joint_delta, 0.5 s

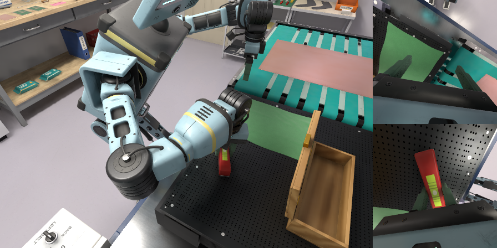R joints 118 62 -80 120 93 -97 -42, 439 -290 25, 0 1 -100, -99 -17 0, 34. L joints 134 17 -77 93 -76 106 -100, 470 39 159, 0 0 -100, 0 100 0, 110. Torso joints 363. Base. Camera 427 -767 594, -18 70 -69, 97 25 1

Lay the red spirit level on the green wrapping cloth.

R538338514370515460629467 L501500500501501500501500
